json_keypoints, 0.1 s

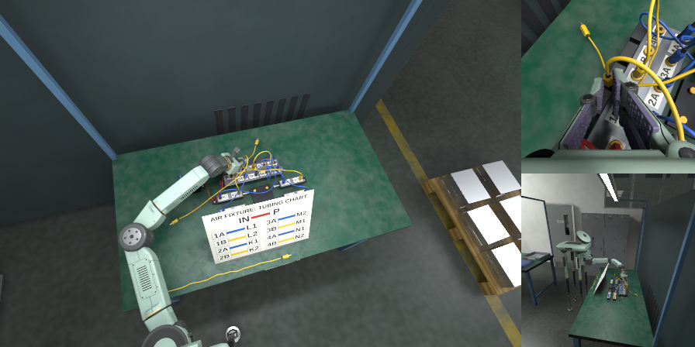R 857 -387 79, 34 -59 -73, -88 -48 -1, 12. Base. Camera 294 -223 1189, 39 -19 -90, -28 -96 8
{"arm": {"points": [816.5, -316.4, 166.8, 870.8, -379.5, 78.8, 842.9, -394.8, 78.4]}, "base": [0.0, 0.0, 0.000]}

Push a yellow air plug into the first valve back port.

{"arm": {"points": [814.4, -315.0, 176.6, 863.9, -380.9, 88.8, 846.4, -390.6, 88.5]}}
